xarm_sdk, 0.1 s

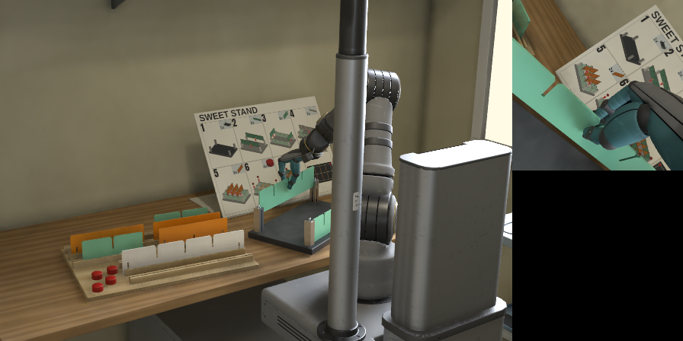R 540 -130 956, 12 2 -99, 94 31 12, 0, tips 13 32 104, 19 43 106, 4 45 105. Base. Camera -1020 942 1597, 81 -50 -30, -53 -85 0
arm.set_servo_cartesian([539.8, -130.4, 956.1, 173.3, 1.1, 107.9])
arm.set_gripper_position(0)
arm.move_thumb(12.5, 32.5, 104.0)
arm.move_index(18.5, 42.6, 105.6)
arm.move_middle(3.9, 44.7, 105.4)
base.move(0.0, 0.0, 0.0)

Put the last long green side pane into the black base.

arm.set_servo_cartesian([540.3, -131.0, 931.7, 172.8, 1.0, 107.9])
arm.move_thumb(13.9, 42.5, 100.5)
arm.move_index(16.8, 35.7, 102.9)
arm.move_middle(4.0, 41.7, 103.8)
base.move(0.1, 0.1, 0.0)
